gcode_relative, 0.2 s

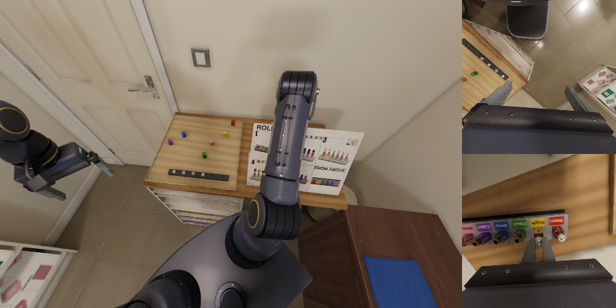R 402 -642 97, 0 0 -100, 81 59 0, 13. L 413 166 324, 0 0 -100, 0 100 0, 110. Base. Head -35 55. Camera 32 -43 738, 47 -33 -82, -58 -82 0

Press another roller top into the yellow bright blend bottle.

T1 G91 G1 X0.0 Y-0.2 Z-3.2 A0.0 B0.0 C0.0 S26.9
